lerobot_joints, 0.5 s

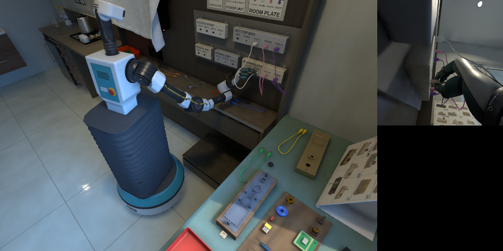R joints 30 32 51 -105 -83 129, 495 -617 999, 18 -98 10, -27 5 96, 3, tips 15 37 123, 25 56 126, 7 55 125, -10 41 58, -22 41 52. Torso joints 267. Base. Camera -656 -841 1643, 62 39 -68, 47 -88 -7
{"j1.pos": 30.0, "j2.pos": 32.0, "j3.pos": 51.0, "j4.pos": -105.1, "j5.pos": -82.8, "j6.pos": 129.3, "grip.pos": 3, "thumb_x.pos": 15.4, "thumb_y.pos": 37.5, "thumb_z.pos": 123.5, "index_x.pos": 24.5, "index_y.pos": 55.5, "index_z.pos": 125.9, "middle_x.pos": 6.6, "middle_y.pos": 55.5, "middle_z.pos": 125.3, "ring_x.pos": -10.1, "ring_y.pos": 41.3, "ring_z.pos": 58.2, "little_x.pos": -21.8, "little_y.pos": 40.6, "little_z.pos": 52.3, "t1.pos": 267.5, "forward.pos": 0.0, "left.pos": 0.0, "turn_left.pos": 0.0}

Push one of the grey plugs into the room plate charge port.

{"j1.pos": 27.7, "j2.pos": 27.8, "j3.pos": 57.8, "j4.pos": -107.1, "j5.pos": -84.5, "j6.pos": 123.6, "grip.pos": 32, "thumb_x.pos": 15.3, "thumb_y.pos": 24.0, "thumb_z.pos": 124.1, "index_x.pos": 23.9, "index_y.pos": 69.3, "index_z.pos": 124.8, "middle_x.pos": 6.3, "middle_y.pos": 70.0, "middle_z.pos": 125.3, "ring_x.pos": -10.0, "ring_y.pos": 40.1, "ring_z.pos": 65.7, "little_x.pos": -21.1, "little_y.pos": 39.2, "little_z.pos": 59.2, "t1.pos": 267.5, "forward.pos": 0.0, "left.pos": 0.0, "turn_left.pos": 0.0}
